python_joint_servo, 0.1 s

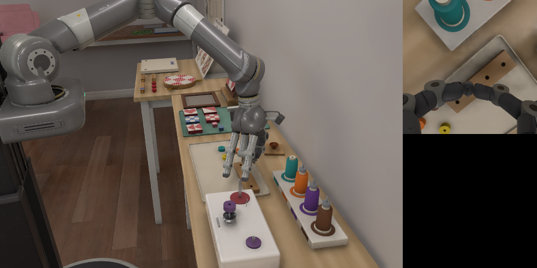R joints -31 70 -63 98 54 63 67, 632 -150 919, 7 -12 -99, -78 -62 2, 12, tips 0 -21 157, 30 112 167, 0 14 160, -30 112 167. Torso joints 871. Base. Camera 240 -997 1485, 23 86 -46, 96 -28 -4
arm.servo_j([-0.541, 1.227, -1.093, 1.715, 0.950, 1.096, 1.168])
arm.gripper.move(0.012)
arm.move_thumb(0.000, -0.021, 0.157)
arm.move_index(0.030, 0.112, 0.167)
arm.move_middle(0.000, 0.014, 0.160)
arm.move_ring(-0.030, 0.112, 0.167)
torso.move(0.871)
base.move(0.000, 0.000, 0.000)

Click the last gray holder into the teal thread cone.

arm.servo_j([-0.465, 1.227, -1.117, 1.580, 0.852, 1.182, 1.200])
arm.gripper.move(0.000)
arm.move_thumb(0.000, -0.010, 0.152)
arm.move_index(0.030, 0.104, 0.172)
arm.move_middle(0.000, -0.004, 0.149)
arm.move_ring(-0.030, 0.104, 0.172)
